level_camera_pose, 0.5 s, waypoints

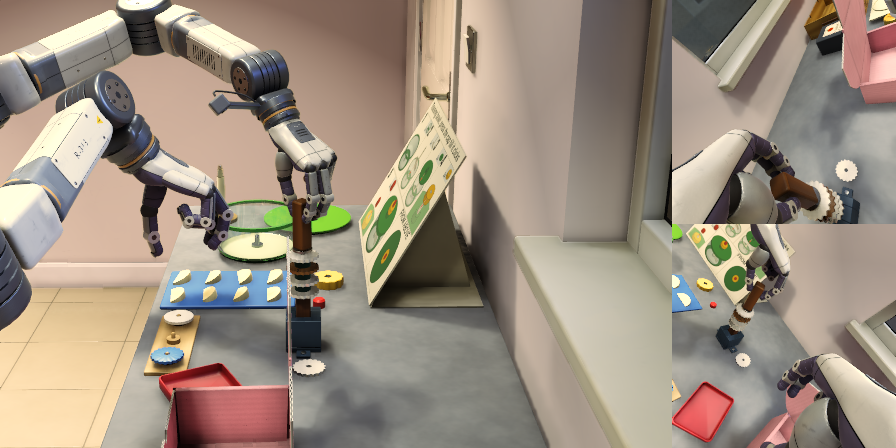R -199 470 1238, 0 100 0, 90 0 44, 58, tips 15 10 124, 24 83 126, 6 83 125, -10 40 66, -21 39 60. L -52 506 1469, 0 100 0, -73 0 68, 18, tips 15 -31 123, 23 -65 124, 6 -65 124, -10 -43 55, -22 -42 51. Base. Camera 736, 0 34 94, 100 0 0
R450618560500600500590500544058t500500500i500500500m500500500r500500500l500500500 L487627617500600500427500568018t500500500i500500500m500500500r500500500l500500500 B500500500

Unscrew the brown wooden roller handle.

R450617559500600500590500544058m500499500r500500501l501500500 L487627617500600500401500484004t501484495i499507498m499509497l501501501 B500501500
